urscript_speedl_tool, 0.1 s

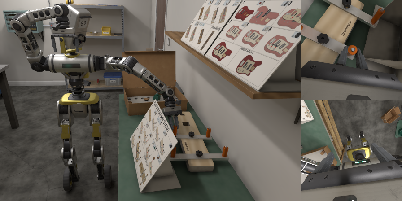R -474 271 1231, 0 100 0, -99 0 -13, 110. L 167 672 1080, 20 77 -60, -95 0 -31, 24. Base. Camera 783, 2 42 91, 100 -4 0

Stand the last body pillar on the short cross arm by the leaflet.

speedl(in_tool([0.000, 0.000, 0.000, 0.00, 0.00, 0.00]), a=5) # right
rq_move(0) # right
speedl(in_tool([-0.020, 0.001, 0.020, 0.00, 0.00, 0.00]), a=5) # left
rq_move(255) # left
set_base([0.000, 0.000, 0.00])
